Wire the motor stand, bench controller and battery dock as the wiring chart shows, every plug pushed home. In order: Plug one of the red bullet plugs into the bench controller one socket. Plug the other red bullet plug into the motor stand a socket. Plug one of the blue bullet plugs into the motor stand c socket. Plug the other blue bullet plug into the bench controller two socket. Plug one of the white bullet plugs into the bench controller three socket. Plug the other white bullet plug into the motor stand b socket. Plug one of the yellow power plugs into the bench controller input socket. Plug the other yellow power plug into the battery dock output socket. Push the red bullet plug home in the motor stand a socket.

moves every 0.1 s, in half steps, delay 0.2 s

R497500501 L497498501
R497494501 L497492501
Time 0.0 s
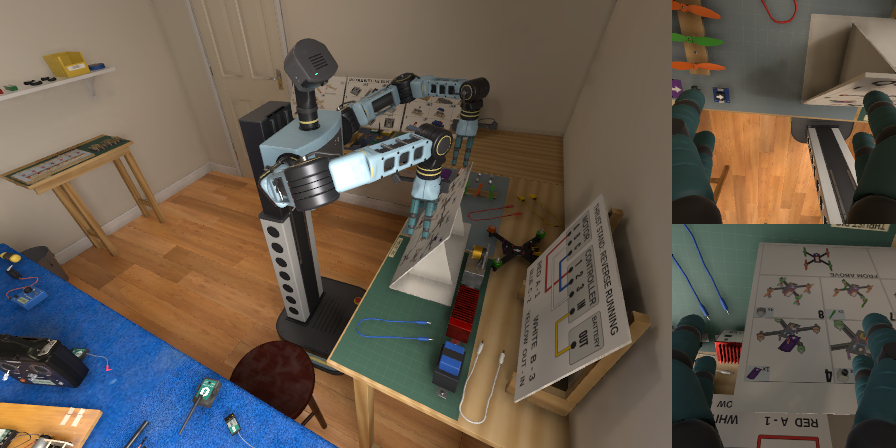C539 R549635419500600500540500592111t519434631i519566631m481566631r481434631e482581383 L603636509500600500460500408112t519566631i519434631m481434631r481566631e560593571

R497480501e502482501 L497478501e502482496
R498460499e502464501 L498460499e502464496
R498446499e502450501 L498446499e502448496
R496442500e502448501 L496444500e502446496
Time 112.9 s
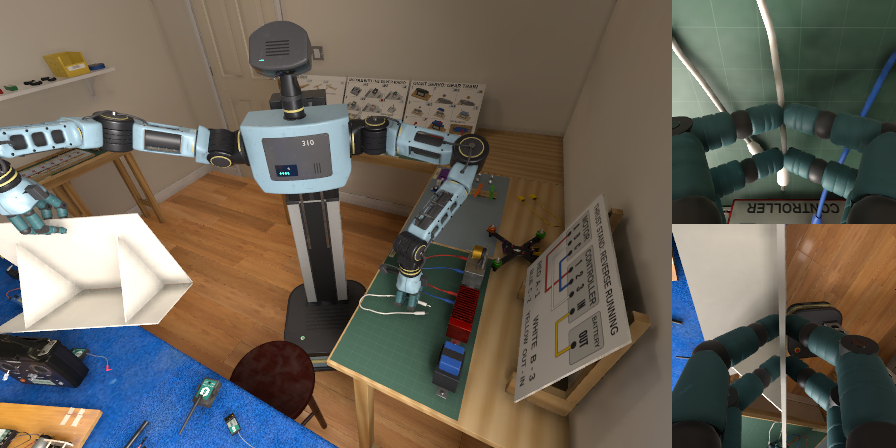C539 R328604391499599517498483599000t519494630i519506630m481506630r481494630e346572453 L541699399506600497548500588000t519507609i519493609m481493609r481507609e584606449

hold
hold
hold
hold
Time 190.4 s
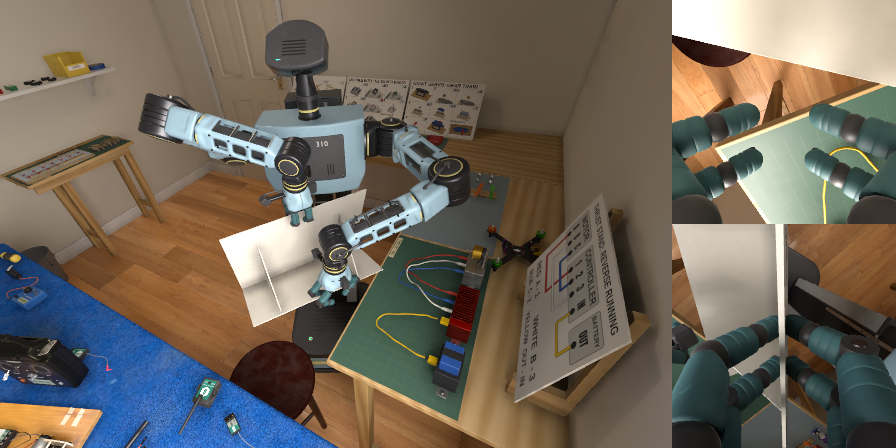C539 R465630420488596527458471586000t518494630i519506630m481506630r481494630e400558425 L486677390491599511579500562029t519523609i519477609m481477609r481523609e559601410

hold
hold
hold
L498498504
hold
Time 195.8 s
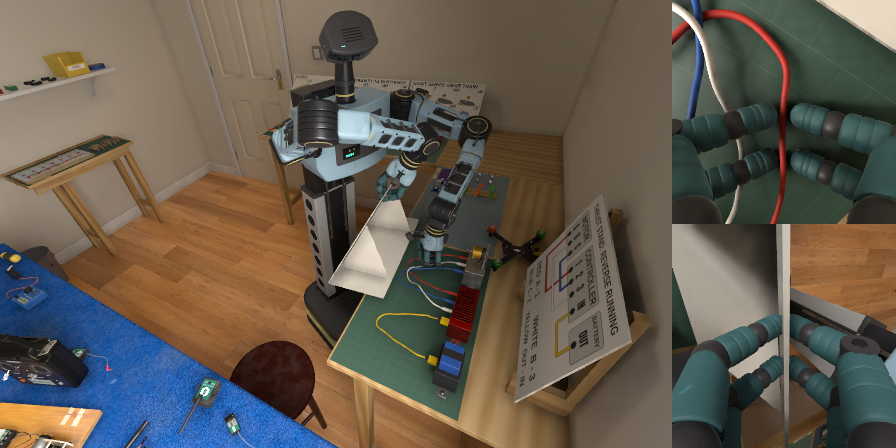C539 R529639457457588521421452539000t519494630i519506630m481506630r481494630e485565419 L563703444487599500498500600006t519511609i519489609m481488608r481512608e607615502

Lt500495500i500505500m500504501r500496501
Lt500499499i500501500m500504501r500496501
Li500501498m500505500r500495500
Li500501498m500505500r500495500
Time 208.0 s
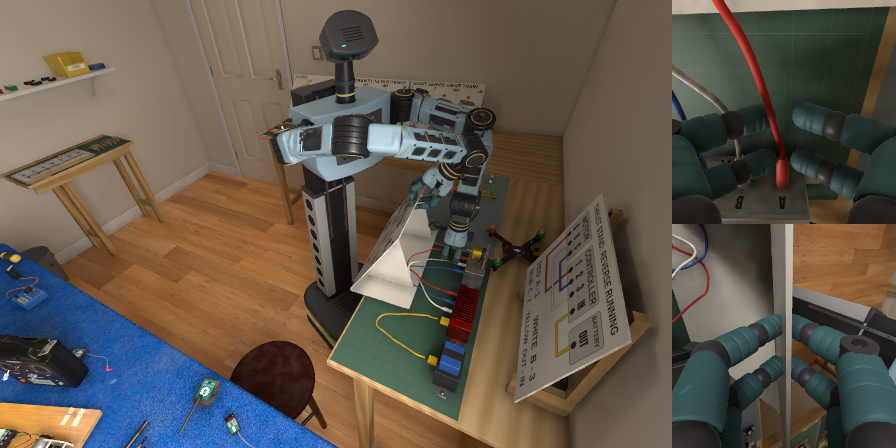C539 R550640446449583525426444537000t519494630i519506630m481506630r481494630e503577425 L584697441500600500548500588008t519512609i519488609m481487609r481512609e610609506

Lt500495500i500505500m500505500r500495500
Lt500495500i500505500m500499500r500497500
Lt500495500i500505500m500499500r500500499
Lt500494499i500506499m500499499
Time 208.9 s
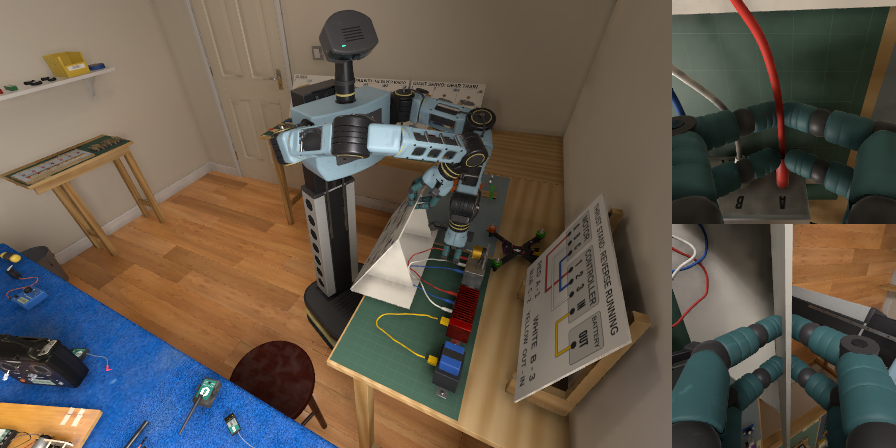C539 R550640446449583525426444537000t518494630i519506630m481506630r481494630e503577425 L584697441500600500548500588000t519504611i519493612m481490609r481508609e610609505

Lt500491493i500514489m500511492r500489492
Lt500493495i500511492m500508495r500492495
L503498499t500495496i500508494m500505496r500495496
L506498496
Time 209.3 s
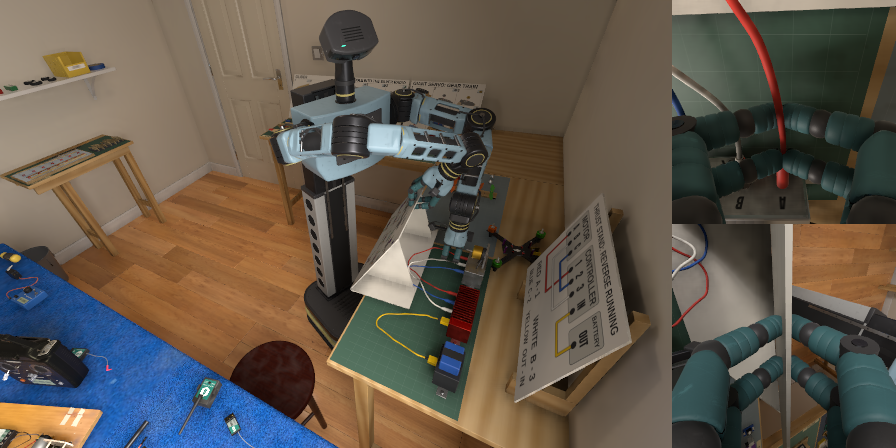C539 R550640446449583525426444537000t518494630i519506630m481506630r481494630e503577425 L584697441500600500548500588000t519504610i519494610m481493609r481506608e610609505

L509498495t500494495i500509493m500506495r500494495
L509500495t500493494i500511492m500508494r500492494
L509500495t500492494i500512491m500509493r500491493
Lt500492493i500513489m500510492r500490492
Lt500491492i500514488m500511491r500489491
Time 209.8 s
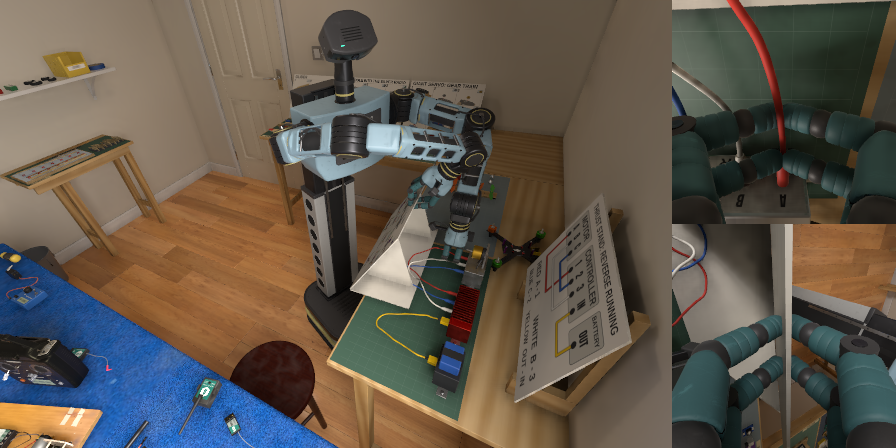C539 R549640446450583525426444537000t518494630i519506630m481506630r481494630e503577425 L584697441500600500548500588000t519504610i519494610m481493609r481506608e610610505

Li500515487m500512490r500488490
hold
hold
hold
L511498496
L511498494
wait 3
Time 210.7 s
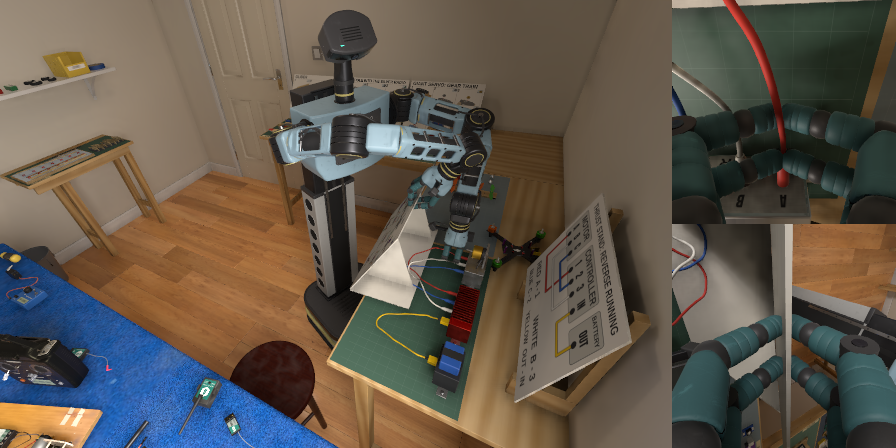C539 R549640446450583525426444537000t518494630i519506630m481506630r481494630e503577425 L584697441500600500548500588000t519504609i519494610m481493609r481506608e610610505

L505500498
L500498500
L499498502
hold
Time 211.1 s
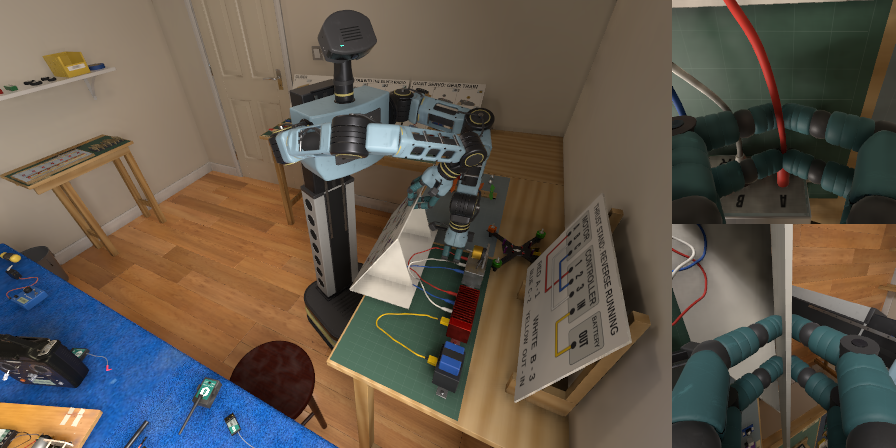C539 R550640446450583525426444537000t518494630i519506630m481506630r481494630e503577425 L584697441501600500548500588000t519504609i519494610m481493608r481506608e610610505

hold
hold
L497498501
hold
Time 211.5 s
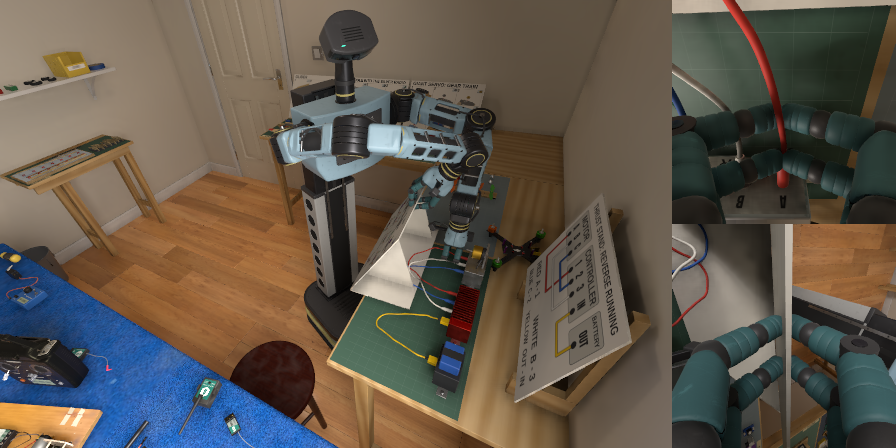C539 R550640446449583525426444537000t518494630i519506630m481506630r481494630e503577425 L584697441500600500548500588000t519504609i519494610m481493608r481506608e610610505

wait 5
Rt501527482i500458456m500459460r500538468
Li500514488m500511491r500489491
Lt500497495i500508492m500506494r500495494
Lt500507499i500496497m500496499r500505499
Lt500513500i500489499m500490500r500512500
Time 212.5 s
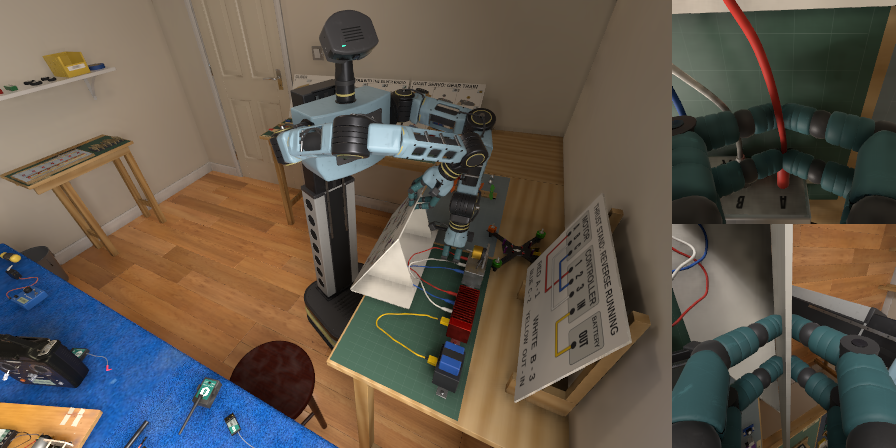C539 R550640446449583525426444537000t519494630i519506630m481506630r481494630e503577425 L584697441500600500548500588000t519504609i519494610m481493608r481506608e610610505

Lt500512501i500488500m500489501r500512501
Li500491501m500491501r500510501
Lm500496501r500504501
hold
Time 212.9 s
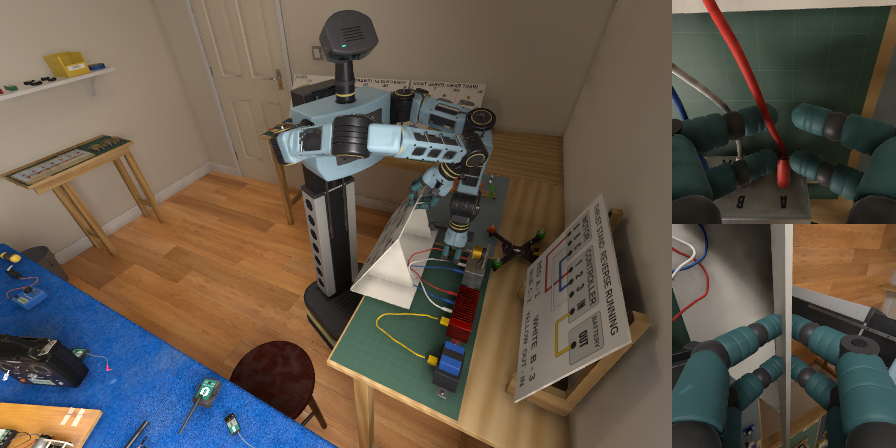C539 R550640446449583525426444537000t519494630i519506630m481506630r481494630e503577425 L584697441500600500548500588012t519515609i519486608m481486608r481514608e610610505

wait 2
L497494503
L494470504
L493444506
L490424508501500503500
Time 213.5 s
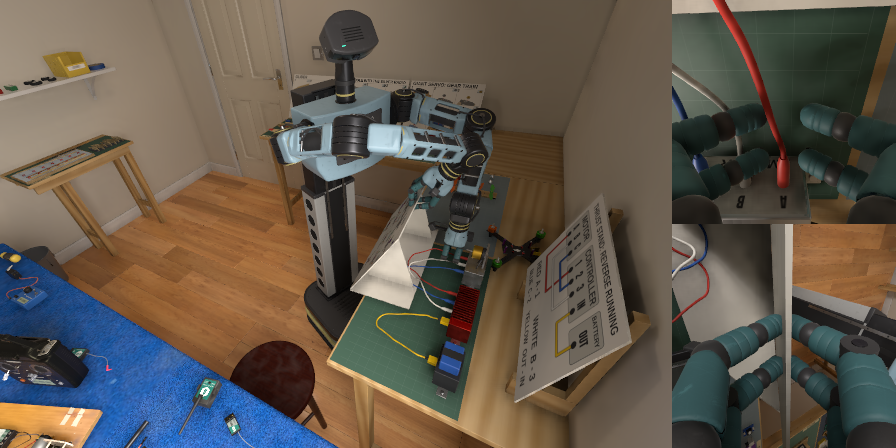C539 R550640446449583525426444537000t519494630i519506630m481506630r481494630e503577425 L584697441500600500548500588019t519518609i519482609m481482609r481518609e610610506

L491418511504500506500
L493422510507500510500
L494436508507500510500
L496460505
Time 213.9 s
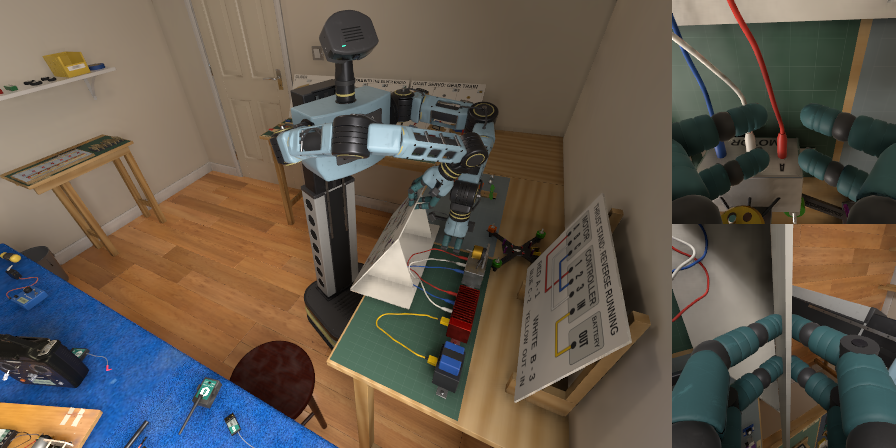C539 R550640446449583525426444537000t519494630i519506630m481506630r481494630e503577425 L583686442499600500548501588019t519518609i519482609m481482609r481518609e612605508

L497482503503500503500
hold
hold
L500496504
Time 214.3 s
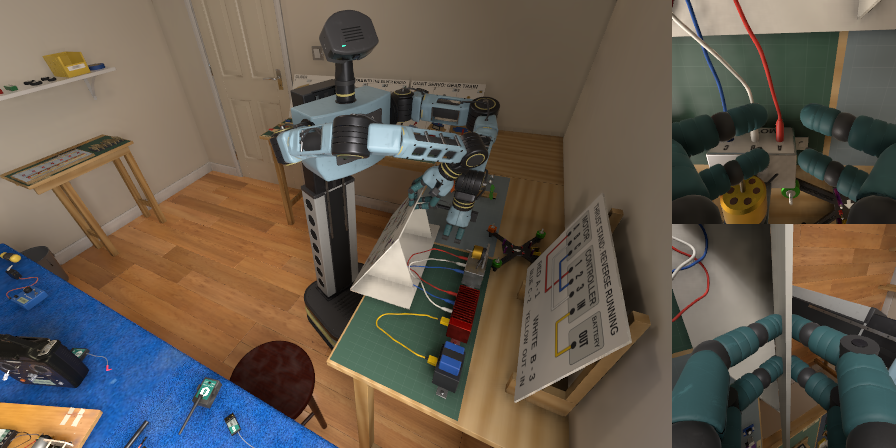C539 R550640446449583525426444537000t519494630i519506630m481506630r481494630e503577425 L582677443494600503548500588019t519518609i519482609m481482609r481518609e613602510

L515486525e511486520
L533474548
L550464573
L558462590
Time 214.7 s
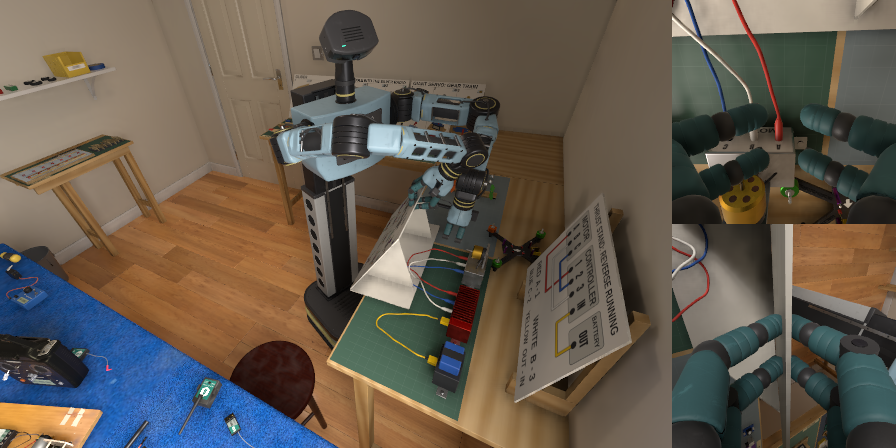C539 R550640446449583525426444537000t519494630i519506630m481506630r481494630e503577425 L583677444494600503548500588019t519518609i519482609m481482609r481518609e614601511

L564466602
L565472604501500498500
L563480608502500496500
L561484607500500496500e499496618
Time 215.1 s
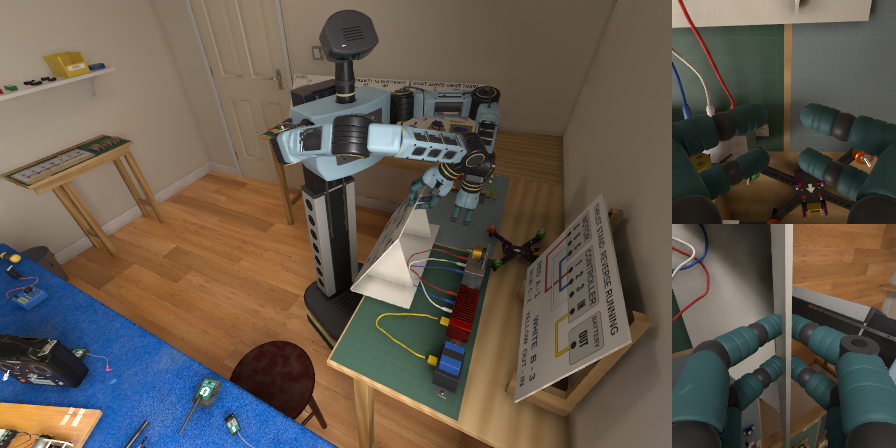C539 R550640446449583525426444537000t519494630i519506630m481506630r481494630e503577425 L593671458494600502548501588019t519518609i519482609m481482609r481518609e619598528

L560486609500500496500
L560486609500500496500
L562486610
R496496500 L560488609500498496500
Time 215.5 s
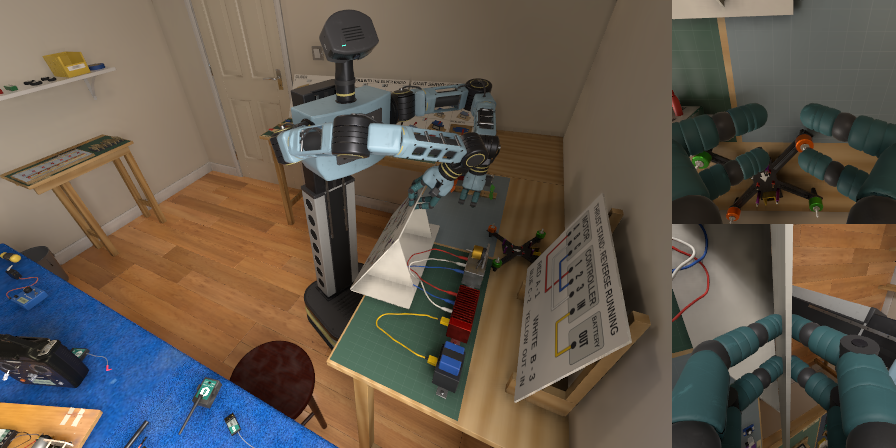C539 R550640446449583525426444537000t519494630i519506630m481506630r481494630e503577425 L604667477496600501548501588019t519518609i519482609m481482609r481518609e620597551

R496494500 L557488601501498494500
L551488591
L541490574
R497496501 L531492554
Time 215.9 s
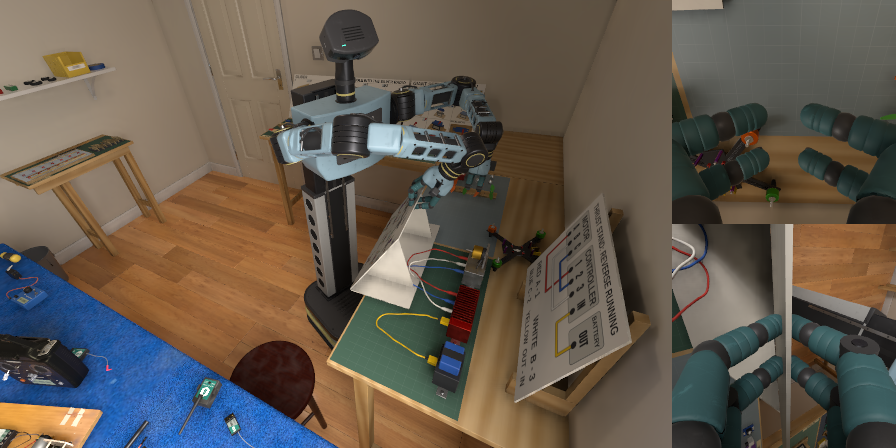C539 R550640446449583525426444537000t519494630i519506630m481506630r481494630e503577425 L615665496498600499547502588019t519518609i519482609m481482609r481518609e613600572

L516496532
L507498514501500498500
hold
hold
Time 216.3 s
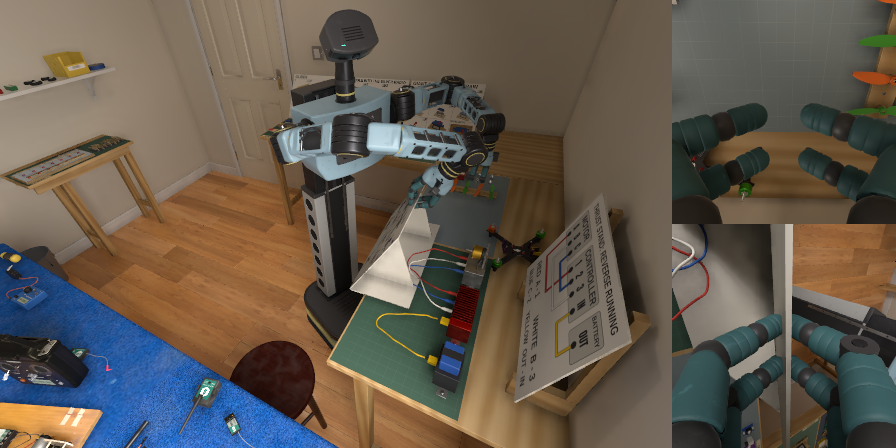C539 R550639446449583525426444537000t519494630i519506630m481506630r481494630e503577425 L621664507499600500547501588019t519518609i519482609m481482609r481518609e607601582

hold
hold
B501501500
B505508500
B513521500
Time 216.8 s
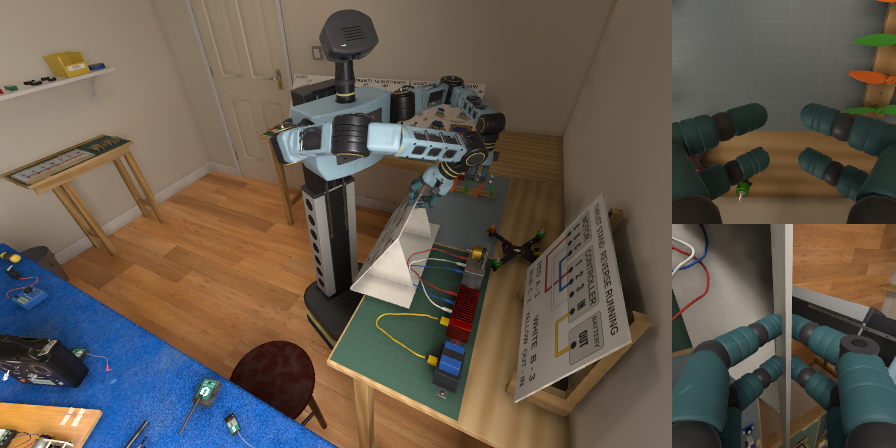C539 R550639446449583525426444537000t519494630i519506630m481506630r481494630e503577425 L622664507500600500547500588019t519518609i519482609m481482609r481518609e607601582

B521533500
B525539500
B523536500
B516525500
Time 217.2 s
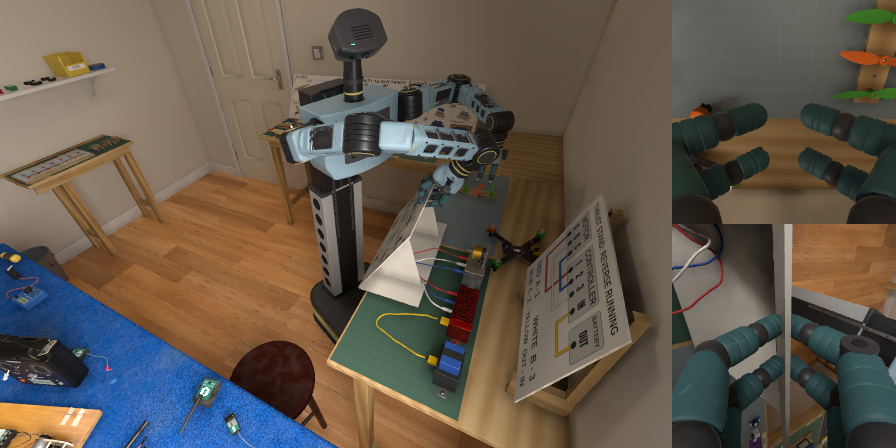C539 R564639447449583525426444537000t519494630i519506630m481506630r481494630e517577426 L635664508500600500547500588019t519518609i519482609m481482609r481518609e621601583

hold
R477492498
hold
hold
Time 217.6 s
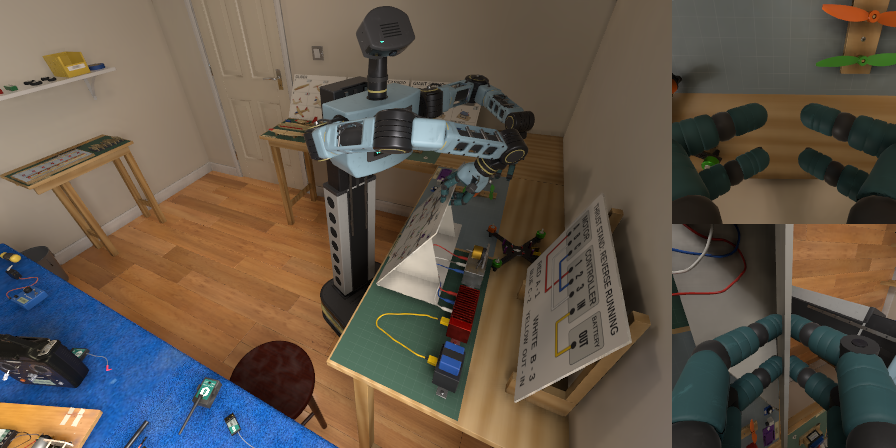C539 R573639447449582525427443537000t519494630i519506630m481506630r481494630e524576426 L644665509499600500547501588019t519518609i519482609m481482609r481518609e628601584

hold
hold
hold
hold
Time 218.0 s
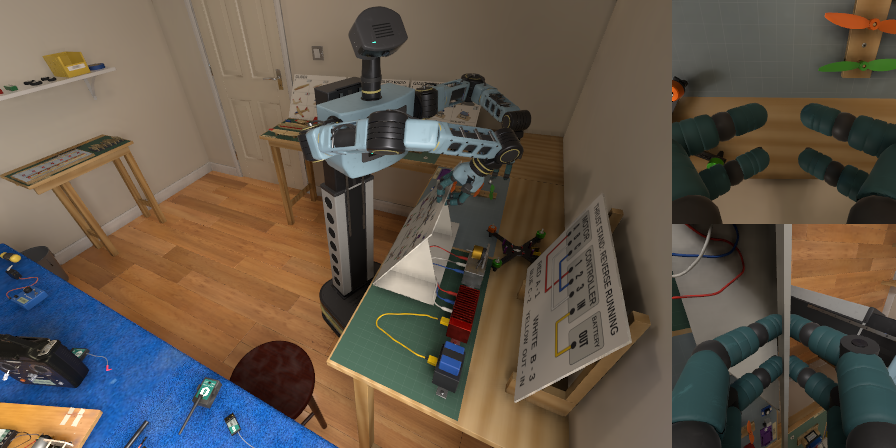C539 R571639447449582525426443537000t519494630i519506630m481506630r481494630e524577427 L643664509500600500547500588019t519518609i519482609m481482609r481518609e628601583

hold
hold
hold
R507502503500498496500
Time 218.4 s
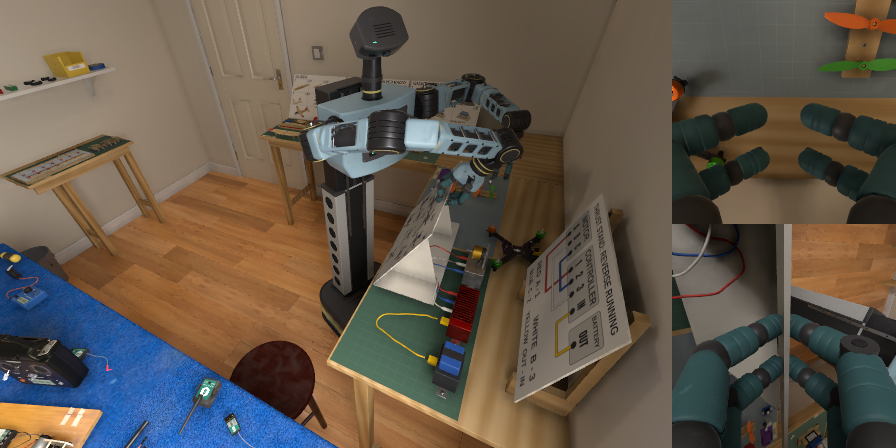C539 R571639447449583525426444537000t519494630i519506630m481506630r481494630e524577427 L643664509500600500547500588019t519518609i519482609m481482609r481518609e628601584

R511504505497498492500
R508502506
hold
hold
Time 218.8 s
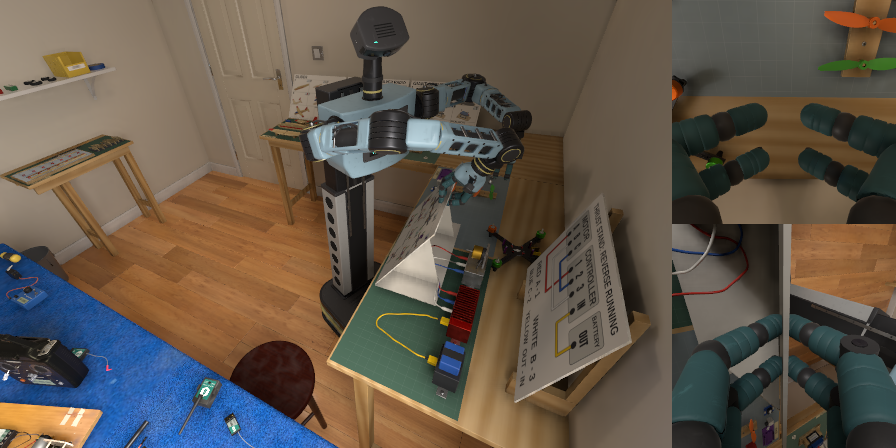C539 R573640447451584524425446537000t519494630i519506630m481506630r481494630e525577427 L643664509500600500547500588019t519518609i519482609m481482609r481518609e628601583

R500498500501498498500
hold
hold
hold
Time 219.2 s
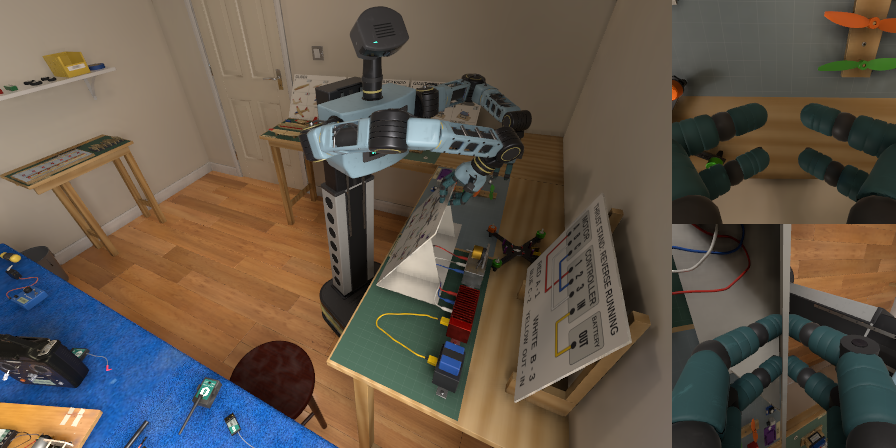C539 R573640448452584523424446537000t519494630i519506630m481506630r481494630e525577427 L643664509500600500547500588019t519518609i519482609m481482609r481518609e628601583

R497500501
R497502501
R497504501
R497504501
hold
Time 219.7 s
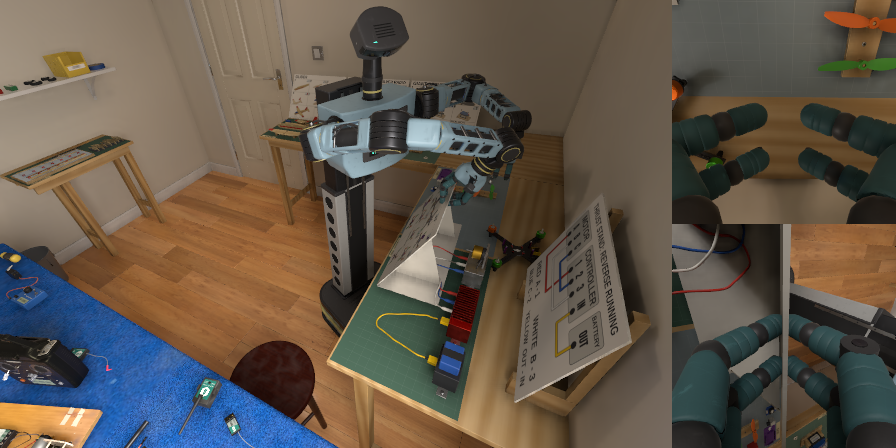C539 R573641448452585523424447537000t519494630i519506630m481506630r481494630e525577427 L643664509500600500547500588019t519518609i519482609m481482609r481518609e628601583

hold
hold
R497500501
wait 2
R497500501
hold
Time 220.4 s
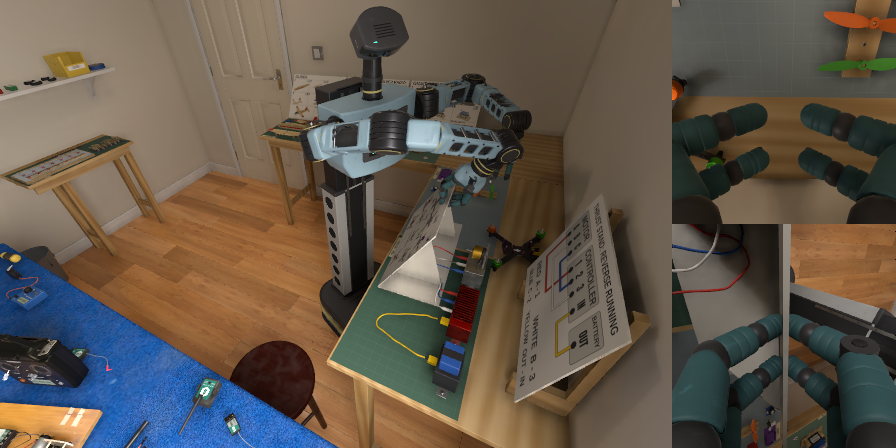C539 R573641448452585523424447537000t519494630i519506630m481506630r481494630e525577427 L643664509500600500547500588019t519518609i519482609m481482609r481518609e628601583

hold
R497500501
R497502501
hold
R497502501
hold
hold
R497498501t499527482i500458455r501539469
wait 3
